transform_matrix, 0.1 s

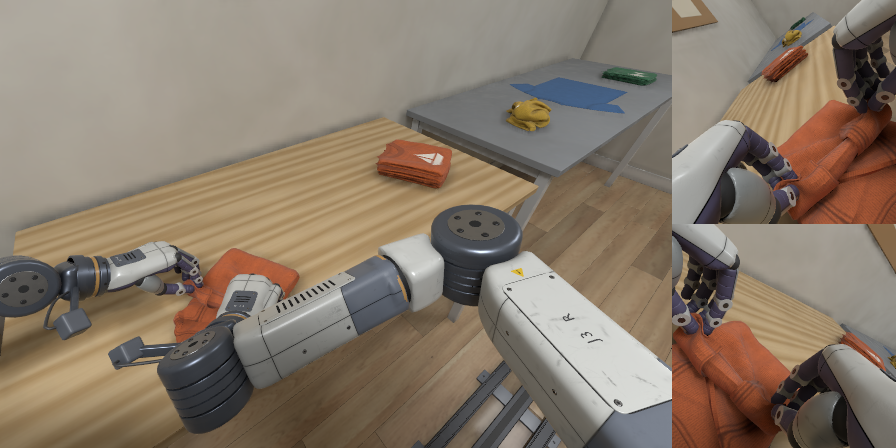R 401 180 65, 34 8 -94, 94 5 34, 0, tips 16 48 121, 21 61 126, 3 55 125, -12 51 121, -28 53 109. L 440 310 66, 24 -25 -94, -77 54 -34, 0, tips 17 -44 123, 21 -59 126, 4 -56 126, -13 -51 122, -28 -53 109. Base. Camera 134 8 512, 75 7 -66, 10 -100 0
right matrix: -0.077 0.939 0.336 0.401 0.995 0.053 0.079 0.180 0.057 0.341 -0.938 0.065; gripper: 0.000; thumb: 0.016 0.048 0.121; index: 0.021 0.061 0.126; middle: 0.003 0.055 0.125; ring: -0.012 0.051 0.121; little: -0.028 0.053 0.109
left matrix: -0.590 -0.770 0.242 0.440 -0.805 0.538 -0.250 0.310 0.062 -0.343 -0.937 0.066; gripper: 0.000; thumb: 0.017 -0.044 0.123; index: 0.021 -0.059 0.126; middle: 0.004 -0.056 0.126; ring: -0.013 -0.051 0.122; little: -0.028 -0.053 0.109
base: 0.000 0.000 0.000

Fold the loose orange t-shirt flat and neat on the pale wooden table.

right matrix: -0.077 0.939 0.336 0.398 0.995 0.053 0.080 0.180 0.057 0.341 -0.938 0.053; thumb: 0.022 0.081 0.098; index: 0.020 0.033 0.113; middle: 0.005 0.044 0.119; ring: -0.012 0.052 0.121
left matrix: -0.590 -0.771 0.241 0.436 -0.805 0.538 -0.249 0.312 0.062 -0.341 -0.938 0.054; thumb: 0.018 -0.060 0.116; index: 0.020 -0.043 0.120; middle: 0.005 -0.049 0.122
